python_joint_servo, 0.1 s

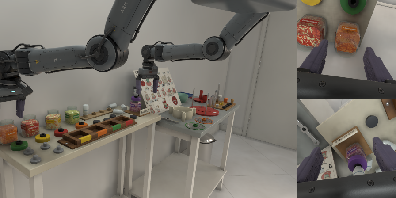R joints 30 -9 -15 57 0 -88 18, 574 -75 963, 0 0 -100, 0 100 0, 94. L joints 19 10 39 65 3 -74 -20, 486 567 922, 19 8 -98, -39 92 0, 68. Torso joints 646. Base. Camera -434 572 1220, 81 -53 -24, -53 -84 7
right.servo_j([0.518, -0.157, -0.269, 1.000, -0.006, -1.539, 0.316])
right.gripper.move(0.094)
left.servo_j([0.329, 0.171, 0.673, 1.136, 0.056, -1.298, -0.350])
left.gripper.move(0.068)
torso.move(0.646)
base.move(0.000, 0.000, 0.000)

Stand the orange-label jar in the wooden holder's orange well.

right.servo_j([0.519, -0.157, -0.269, 0.999, -0.006, -1.539, 0.316])
left.servo_j([0.360, 0.194, 0.673, 1.023, 0.051, -1.222, -0.348])
